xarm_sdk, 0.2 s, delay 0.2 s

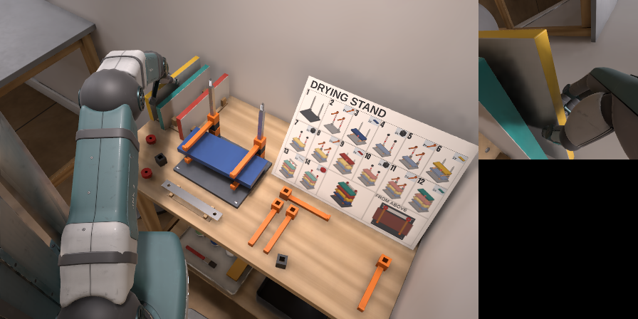R 39 784 110, 51 44 -73, -75 65 -13, 13, tips 15 34 124, 23 61 125, 6 61 125. Base. Camera 248 -126 874, 0 61 -79, 100 0 1
arm.set_servo_cartesian([39.0, 783.9, 110.0, -170.0, 41.7, -124.2])
arm.set_gripper_position(111)
arm.move_thumb(14.9, 33.7, 124.0)
arm.move_index(23.5, 61.0, 125.4)
arm.move_middle(6.4, 61.3, 124.9)
base.move(0.0, 0.0, 0.0)

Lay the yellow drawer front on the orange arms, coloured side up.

arm.set_servo_cartesian([39.8, 783.2, 172.9, -169.8, 41.8, -124.2])
arm.set_gripper_position(0)
arm.move_thumb(17.1, 56.9, 114.9)
arm.move_index(21.5, 47.0, 120.4)
arm.move_middle(6.0, 49.3, 119.9)
